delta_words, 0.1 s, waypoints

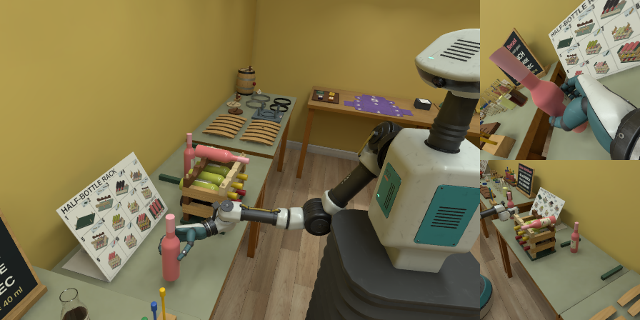R -166 760 734, -37 26 -89, -92 0 39, 51, tips 14 13 124, 21 79 125, 4 80 125, -13 79 121, -27 87 110. Base. Camera 902, 4 48 87, 100 -7 0

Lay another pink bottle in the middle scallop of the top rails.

R left 1 up 1 near 1 tipaway 0 close 15t505535492i499481497m500489498r501495500l500501500 B500500500
